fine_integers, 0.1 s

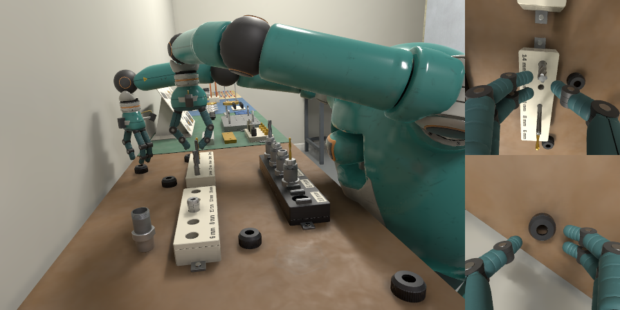R 686 -334 913, 1 -1 -100, -70 71 -1, 50, tips 0 -34 145, 12 34 147, -12 33 147. L 493 -146 985, 0 1 -100, 100 1 0, 21, tips 0 19 145, 12 -19 146, -12 -18 146. Base. Camera 445 675 1175, -6 -96 -27, -99 8 -7
68555,-33370,91309,-11871,29064,-216,5034,0,-3411,14541,1151,3358,14689,-1151,3308,14699,49332,-14560,98508,-22039,-22238,-87,2059,0,1889,14467,1151,-1938,14591,-1151,-1821,14609,0,0,0

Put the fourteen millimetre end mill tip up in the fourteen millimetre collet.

68554,-33341,91303,-11872,29065,-214,5034,0,-3457,14597,1152,3432,14680,-1151,3319,14714,49313,-14568,98479,-22045,-22275,-121,2467,0,2150,14535,1151,-2055,14619,-1152,-1925,14644,-1,14,-1
